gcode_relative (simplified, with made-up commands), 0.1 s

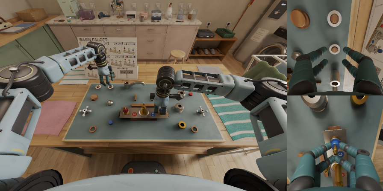R 401 -84 80, 0 -1 -100, -100 10 0, 13, tips 18 -14 130, 19 15 130, -19 5 127, -19 -6 128. L 616 238 82, 0 0 -100, 100 -2 0, 38, tips 19 27 132, 19 -27 131, -19 -27 131, -19 27 131. Base. Head 0 51. Camera 131 1 535, 63 0 -78, 0 -100 0

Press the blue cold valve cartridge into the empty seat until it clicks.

T1 G91 G1 X0.0 Y-0.1 Z0.8 A0.0 B0.0 C0.0 S0.0
T2 G91 G1 X0.0 Y0.0 Z0.0 A0.0 B0.0 C0.0 S37.7
